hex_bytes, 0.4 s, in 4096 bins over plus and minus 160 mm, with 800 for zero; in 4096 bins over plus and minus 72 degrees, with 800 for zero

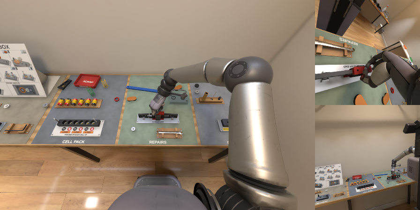R 1 551 324, 0 100 1, -72 0 -70, 1, tips 14 29 90, 15 47 92, 6 38 53, -8 35 47. Base. Head 0 56. Camera 620, 0 83 56, 100 0 0

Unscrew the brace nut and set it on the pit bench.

80B8097FF8038072E0FE1800800800800800800800800800800800800800800800800800
